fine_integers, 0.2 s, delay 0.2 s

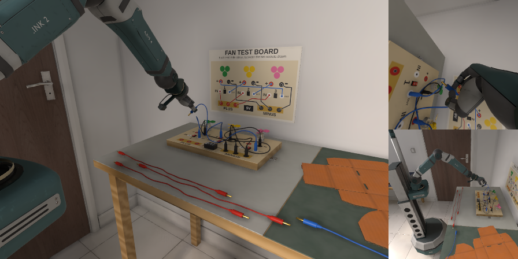R 778 -124 139, 41 -55 -73, 85 52 8, 0, tips 18 37 105, 19 56 108, 7 45 62. Base. Camera -124 -415 364, 90 30 -31, 31 -95 -3
77835,-12386,13896,12144,20942,-3766,0,1824,3665,10506,1858,5606,10767,660,4494,6248,0,0,0

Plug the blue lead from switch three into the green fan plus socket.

81487,-14253,12854,9504,19629,-4938,11,1918,4707,9925,2154,4363,9908,660,4496,6239,9,0,0
